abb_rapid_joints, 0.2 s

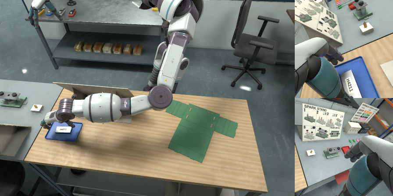R joints 87 58 -49 119 -115 96 -130, 641 -263 446, 0 0 -100, 100 0 0, 119, tips 21 -13 152, 30 130 154, 6 130 155. L joints 65 36 -55 75 70 -54 -6, 835 168 68, -4 -12 -99, -83 56 -4, 115, tips 22 9 153, 29 -126 154, 6 -126 154. Torso joints 546. Base. Camera 748 989 1042, -34 -56 -76, -84 54 -3
T_ROB_R: MoveAbsJ [86.6,57.6,-49.3,118.7,-115.4,96.2,-130.1], vmax, fine, tool0;
T_ROB_R: g_MoveTo 119.0;
T_ROB_R: Set_thumb [21.3,-13.5,151.9];
T_ROB_R: Set_index [29.9,129.6,153.6];
T_ROB_R: Set_middle [5.8,130.2,154.5];
T_ROB_L: MoveAbsJ [65.3,35.7,-55.0,74.9,69.6,-54.0,-5.7], vmax, fine, tool0;
T_ROB_L: g_MoveTo 115.2;
T_ROB_L: Set_thumb [21.5,9.5,153.1];
T_ROB_L: Set_index [29.4,-126.2,154.4];
T_ROB_L: Set_middle [6.0,-126.1,154.4];
Set_torso [545.9];
Set_base [0.0,0.0,0.0];

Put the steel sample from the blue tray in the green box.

T_ROB_R: MoveAbsJ [86.7,57.5,-49.3,118.7,-115.4,96.2,-130.1], vmax, fine, tool0;
T_ROB_R: Set_thumb [21.3,-13.4,152.0];
T_ROB_L: MoveAbsJ [64.1,34.6,-55.1,72.6,70.0,-52.7,-8.1], vmax, fine, tool0;
T_ROB_L: g_MoveTo 111.1;
T_ROB_L: Set_thumb [21.5,6.5,154.1];
T_ROB_L: Set_index [29.4,-124.2,155.4];
T_ROB_L: Set_middle [6.0,-125.1,154.4];
Set_base [0.2,-0.2,0.0];
